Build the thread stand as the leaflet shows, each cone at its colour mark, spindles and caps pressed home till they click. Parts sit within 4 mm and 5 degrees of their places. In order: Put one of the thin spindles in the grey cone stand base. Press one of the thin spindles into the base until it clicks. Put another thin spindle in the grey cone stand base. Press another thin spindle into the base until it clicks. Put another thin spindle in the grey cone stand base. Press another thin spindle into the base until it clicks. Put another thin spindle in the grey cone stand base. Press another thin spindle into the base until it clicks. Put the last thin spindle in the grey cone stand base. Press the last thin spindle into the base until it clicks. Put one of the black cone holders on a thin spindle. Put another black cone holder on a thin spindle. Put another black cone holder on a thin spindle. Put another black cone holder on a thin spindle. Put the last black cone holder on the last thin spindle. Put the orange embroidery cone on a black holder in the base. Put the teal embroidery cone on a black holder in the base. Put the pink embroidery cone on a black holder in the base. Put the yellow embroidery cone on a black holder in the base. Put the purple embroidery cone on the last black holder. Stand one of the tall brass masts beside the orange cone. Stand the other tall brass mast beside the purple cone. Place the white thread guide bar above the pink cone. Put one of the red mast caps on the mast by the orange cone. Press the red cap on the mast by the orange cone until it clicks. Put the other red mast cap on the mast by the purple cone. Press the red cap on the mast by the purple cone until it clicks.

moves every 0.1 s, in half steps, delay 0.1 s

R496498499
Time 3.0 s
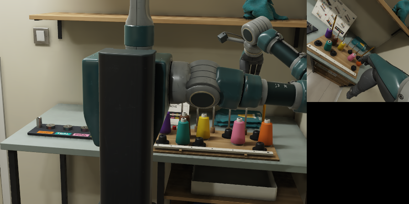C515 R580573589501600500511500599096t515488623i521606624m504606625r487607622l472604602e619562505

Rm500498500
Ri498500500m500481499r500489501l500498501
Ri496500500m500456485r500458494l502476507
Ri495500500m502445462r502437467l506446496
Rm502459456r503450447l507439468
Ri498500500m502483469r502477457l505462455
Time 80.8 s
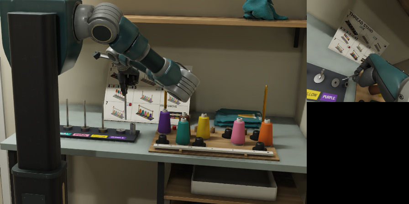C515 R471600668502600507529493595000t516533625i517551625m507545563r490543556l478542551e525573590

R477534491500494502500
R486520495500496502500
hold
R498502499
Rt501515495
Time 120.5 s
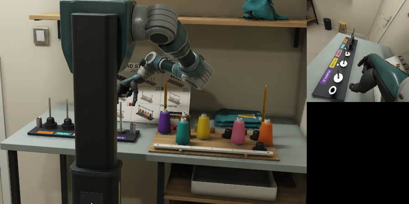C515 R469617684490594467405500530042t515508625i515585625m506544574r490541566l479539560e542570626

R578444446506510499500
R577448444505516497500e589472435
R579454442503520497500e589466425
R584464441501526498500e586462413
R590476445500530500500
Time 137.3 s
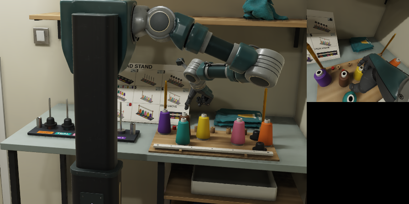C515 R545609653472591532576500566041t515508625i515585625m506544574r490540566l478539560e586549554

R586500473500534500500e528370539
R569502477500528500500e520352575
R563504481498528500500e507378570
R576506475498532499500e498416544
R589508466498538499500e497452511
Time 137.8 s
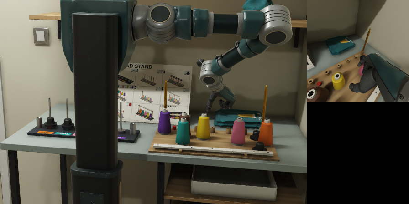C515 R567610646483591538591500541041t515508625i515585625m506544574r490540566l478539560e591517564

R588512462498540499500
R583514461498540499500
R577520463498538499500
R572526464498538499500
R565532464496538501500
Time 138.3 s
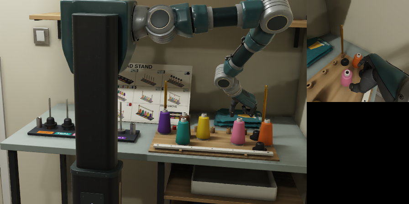C515 R591614637497591540600500507041t515508625i515585625m506544574r490540566l478539560e591510566

R559540465496538501500
R550550469498538499500
R539560474498536499500
R524558482498528500500e488610458
R510550489498520500500
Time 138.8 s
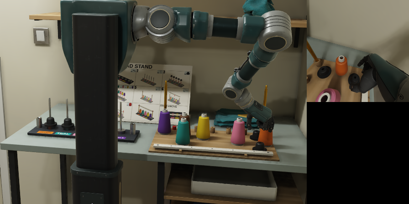C515 R607626629511592537596500472041t515508625i515585625m506544574r490540566l478539560e591527559

R501532494500512500500
R498516499500506500500
R498506500
hold
hold
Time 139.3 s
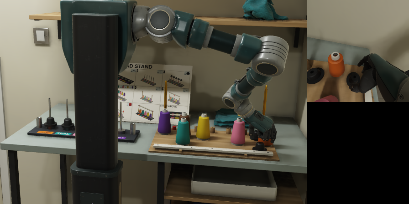C515 R609634628514593535593500462041t515508625i515585625m506544574r490540566l478539560e588542554

R498498499
hold
hold
R498496499
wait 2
R498500499t499499500i500499500
R493508498t499504500i500494500
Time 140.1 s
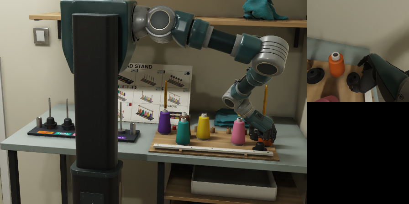C515 R609634628514593535593500463041t515508625i515585625m506544574r490540566l478539560e588542554

R489518498t500504500
R489522498i500495500
R494522499t500503500i500495500
R496522499t500503500i500495500
R496518499t500503500i500495500
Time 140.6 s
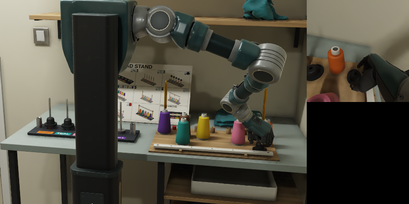C515 R608639628514593535593500463033t515513625i515577625m506544574r490540566l478539560e586547554

R496508499t500504500i500495500
R498502499t500504500i500495500
Rt500505500i500495500
Rt500505500i500495500
R498498499t500505500i500495500
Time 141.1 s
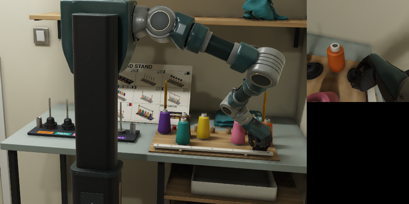C515 R607641628514593535593500463024t515519625i515570625m506544574r490540566l478539560e585550553

Rt500505500i500495500
Rt500505500i500495500
Rt500503499i500497499
Rt500507498i501493498m500500498r500500498l501500498
Rt501512497i502489497m500500497r500500497
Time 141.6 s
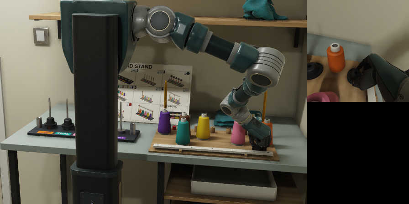C515 R607641628514593535593500463019t515522625i515567626m506544574r490540566l478539560e585550553

Rm500500497l501500497
Rt501512498i501488497m500500497r500500497l501500497
Rm500500497r500500497
Rm500500497l500500498
Ri502489497m500500497r500500497l500500498
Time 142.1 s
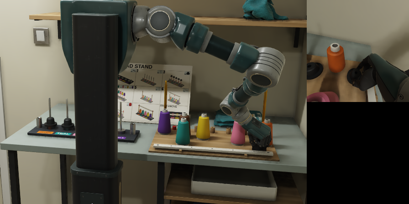C515 R607641628514593535593500463017t515523624i515566625m507544569r491540561l480539555e585550553

hold
R498494499m500500497r499500497l500501498
R498490499
Rm500500497r500501498l500501498
R498496499
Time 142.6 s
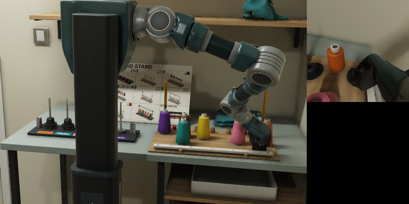C515 R607640628514593535593500462017t515523624i515566625m507544565r490540558l479540553e585549553

hold
Rm500501499r499501499l500501499
hold
R498498500e491518488
Rr500502499e479540472
Re470552462
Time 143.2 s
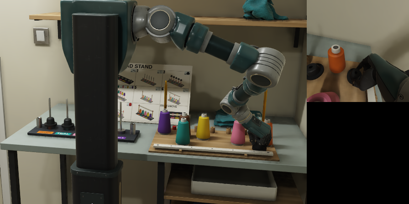C515 R607640628514593535593500463018t515523624i515566625m507545563r490542556l478541551e585550552

Re464556461
Re458562463
Re451566467
R500498498e446568472
Re441568477
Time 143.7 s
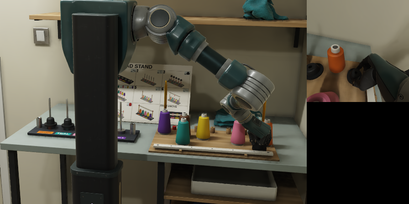C515 R607640628514593535593500463018t515523624i515566625m507545563r490543556l478541551e575566543

R498500499e437568484
Re432566492
Re430564498
Re427562505
R498500499e444544507
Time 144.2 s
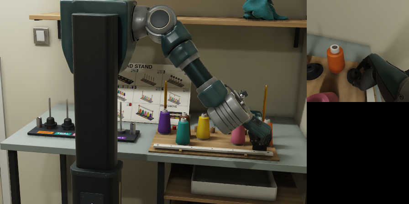C515 R607640628514593534593500463018t515523624i515566625m507545563r490543556l478541551e558583540

Re474518504
hold
hold
hold
R492484500502490500500
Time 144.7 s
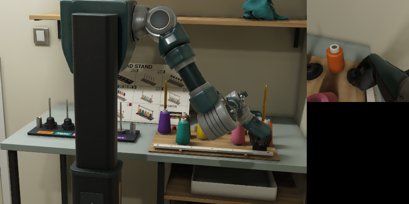C515 R607640628514593534593500462018t515523624i515566625m507545563r490543556l478541551e550589541

R484472500502482500500
R473462498500474500500
R462458497500468500500
R452456497500464500500
R446458499500462500500e519458452
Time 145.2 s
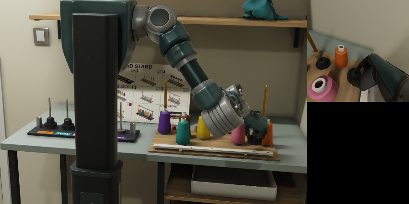C515 R601632627506593537599500483018t515523624i515566625m507545563r490543556l478541551e553584534

R443460501500462500500e520456456
R439462502500462500500t502512498e519456460
R437464505500462500500e519458467
R438466507502460500500e520458473
R436470509502460500500e520460479
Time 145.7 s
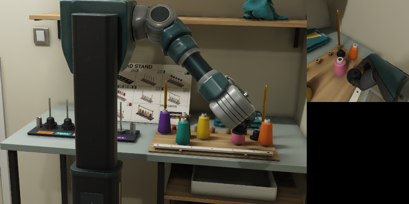C515 R585622628493593537598500518018t515523625i515566625m507545563r490543556l478541551e557574523

R435472514500462500500e524460488
R436472516500462500500e528460495
R434474518500462500500
R435476520500462500500
R433478522500460500500
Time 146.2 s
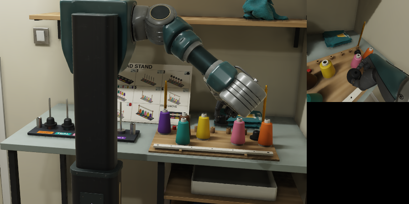C515 R567614632481593532586500551018t516523625i515566625m507545563r490543556l478541551e563564520

R429478523500460500500e539464524
R428480526500462500500e542466531
R428480528500462500500e542468539
R427480528500462502500e542470547
R423482529500462502500e543470558
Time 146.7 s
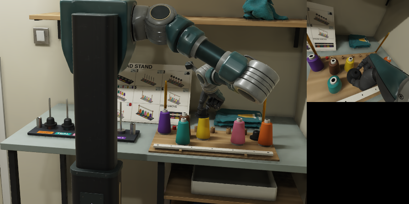C515 R551610637472593524565499576018t516523625i515566625m507545563r490543556l478541551e573556528

R421484531500460500500
R421482531500460500500
R419482532500462500500
R419484532500462500500
R419486530500462502500
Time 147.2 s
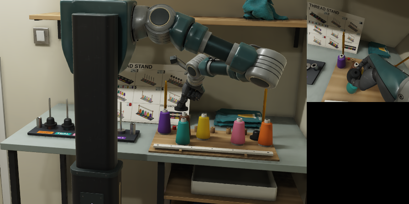C515 R530605645466593513534500594018t516523625i515566625m507545563r490543556l478541551e584550547

R419486530500462502500
R418486528500460502500
R418486528500460500500
R418488528500462500500
R418488526500462500500
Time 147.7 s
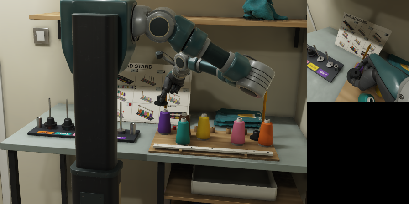C515 R510602653463593500500500600018t516523625i515566625m507545563r490543556l478541551e581562565

R417488524500460502500
R417488522502460501500
R419490522502462500500
R419492522500462500500
R419492522500462500500
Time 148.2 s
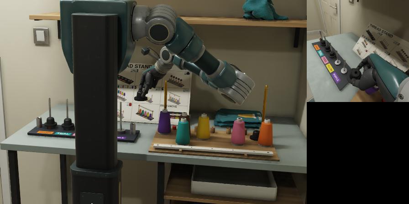C515 R489599659466593487464500593018t516523625i515566625m507545563r490543556l478541551e571573586

R419494522500462500500
R419496522500462500500
R416498520500462502500
R416498520500462502500
R418500520502462500500
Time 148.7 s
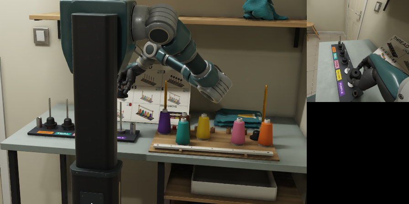C515 R465599666473593474431500573018t516523625i515566625m507545563r490543556l478541551e556577607

R422504519502462500500
R431508515500464500500
R443510512500466500500
R459514508500470502500
R472516505500474502500
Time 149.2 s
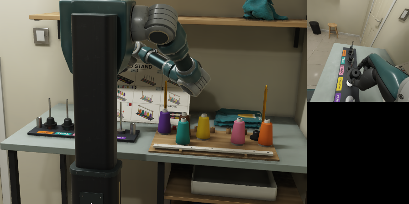C515 R448601670483593467411500546018t516523625i515566625m507545563r490543556l478541551e538576623

R486510501
R496502499502496500500
Rt500512498
hold
hold
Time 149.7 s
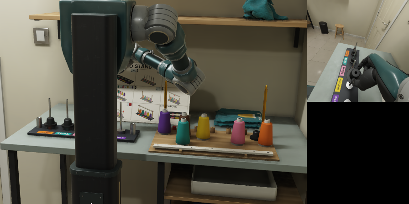C515 R446603671486593466407500537018t515523625i515566625m507545563r490543556l478541551e534576626

hold
hold
R498502499
hold
hold
hold
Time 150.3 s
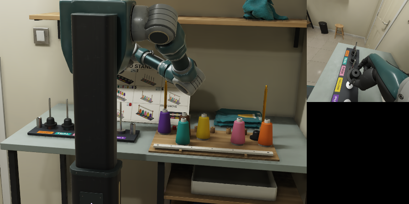C515 R446603671486593466407500538018t515523625i515566625m507545563r490543556l478541551e534576626

R497502497500500498500
R497506497497500497500
R495508497
R495508497498500499500
R497508497
R499506496500500498500
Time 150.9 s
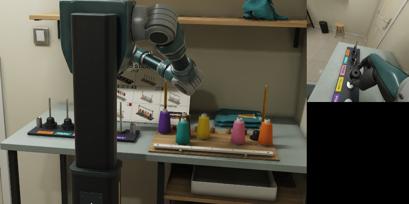C515 R446605671487592464407502538018t515523625i515566625m507545563r490543556l478541551e533576626

R500506498
R498506499
R498508499
R498508499
R498506499
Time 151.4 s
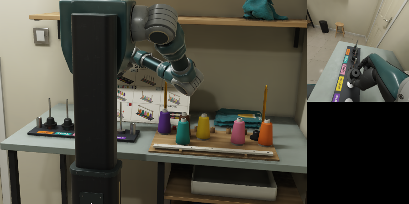C515 R446607671488592464407503538018t515523625i515566625m507545563r490543556l478541551e533576626

hold
R498500499
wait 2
R498518499
R498538499
R498558499
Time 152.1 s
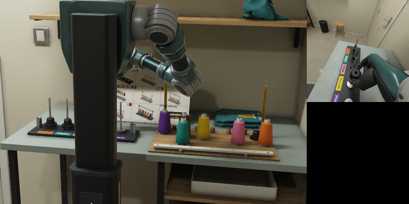C515 R446608671488593464407503538018t515523625i515566625m507545563r490543556l478541551e532577625

R498568499
R498574499
R498576499t502512497
R498568499
R500558498
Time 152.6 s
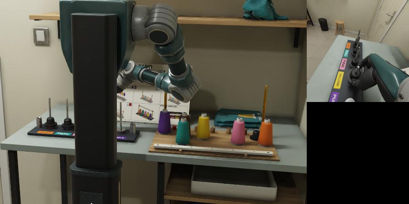C515 R446627671488592464407503537018t515523625i515566625m507545563r490543556l478541551e529582621

R500540500
R498528500
R498512499
R498504499
hold
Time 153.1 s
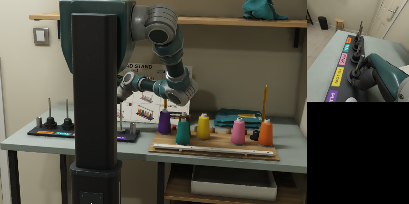C515 R446637671488592464407503537018t516523624i515566625m507545563r490543556l478541551e527585619

hold
Rt501509498i501492498
R498500499t500503499i500497499
Rt500499500i500501500
R498498499t500499500i500501500
R500492500t500499500i500502500
R501482504t500498500i500503500
R511464512504504499500t500495500i500507500m500500502r500499501l500499501
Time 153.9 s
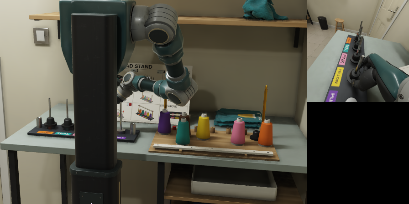C515 R446636671488593464407503537021t516521624i515567625m507545563r490543556l478541551e527585620

R524450521506506499500t500491500i500512500m500499506r500499502l501498503
R545444534507508496500t500494500r500498506l501498505
R563448547509510496500m500500506r500499504
R577454553509510496500m500500506r500497504
R583462554509508496500r500499505l500501503
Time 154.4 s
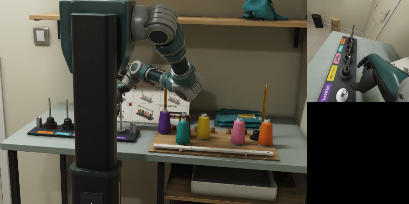C515 R455625679488595470410502543034t515513624i515580625m507544569r490541560l479539555e534580621

R589468553509508496500
R590472548509510496500r500501503l500500503
R593476545511510493500e543470498
R596480541511512493500r500500501e546472493
R600482531513514493500
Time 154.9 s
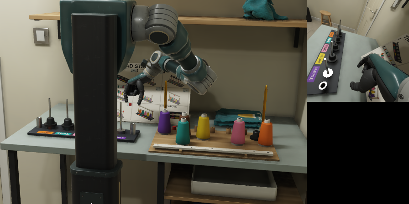C515 R477617692489597478414502550035t515513624i515580625m507544574r490540565l478540559e545573622

R604484520514516490500
R605488510514520490500
R607496499514522488500
R606504487515526486500
R604512477515528486500
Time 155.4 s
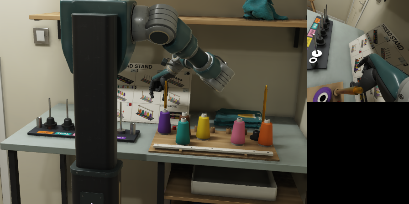C515 R509613699496600493424502564035t515513624i515580625m507544574r490540566l478539559e560569613

R600518472515528484500
R599524468515528484500
R599526466513530485500
R598526462512530483500
R596524462510530481500
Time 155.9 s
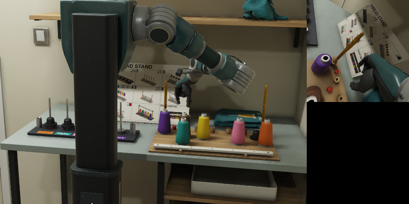C515 R537618692509599505443501582035t515513624i515580625m507544574r490540566l478539559e574566593

R596524462510530481500
R599520466508530482500
R601516465508530482500
R601514465506530482500
R598516462504528483500
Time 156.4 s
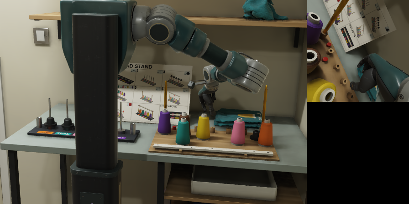C515 R564624683527596509468501595035t515513624i515580625m507544574r490540566l478539559e581561578

R598516462504526483500
R600516461504526485500
R599518460503526485500
R597518460501526485500e506488482
R586518465501524485500
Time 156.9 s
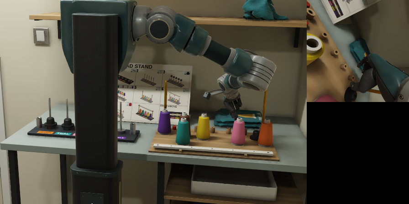C515 R592628672542591504492500600035t515513624i515580625m507544574r490540566l478539559e583558569

R574518468501522485500
R554518475499518488500
R533514484500516490500
R514508490
R501502496500504498500
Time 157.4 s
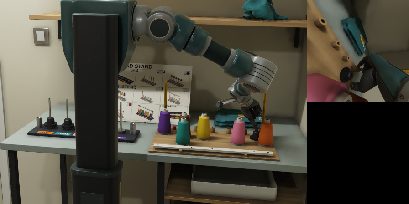C515 R610632665551586495509500600035t515513624i515580625m507544574r490540566l478539559e583559567

hold
hold
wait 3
R498496499
hold
hold
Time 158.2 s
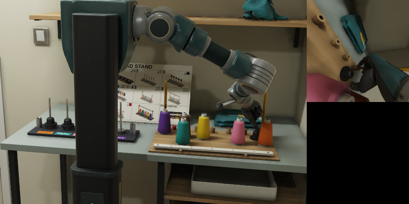C515 R611633664552585494512500599035t515513624i515580625m507544574r490540566l478539559e582560567

hold
R501508498
R503520497
R503526497
R501524498
R500520498
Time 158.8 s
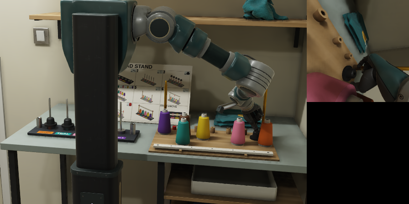C515 R612637664552585494512500599035t515513624i515580625m507544574r490540566l478539559e581562567

R498514499
R498508499
hold
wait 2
Rt500505500i500495500
R498500499
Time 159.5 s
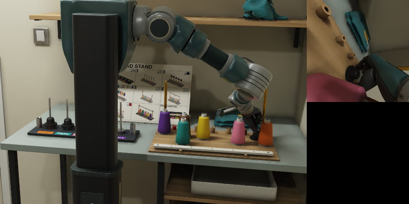C515 R612640664552585494512500599035t515513624i515580625m507544574r490540566l478539559e580564568

Rt500505500i500495500
Rt500504500i500495500
Rt500504500i500495500
Rt500504500i500495500
Rt500504500i500495500
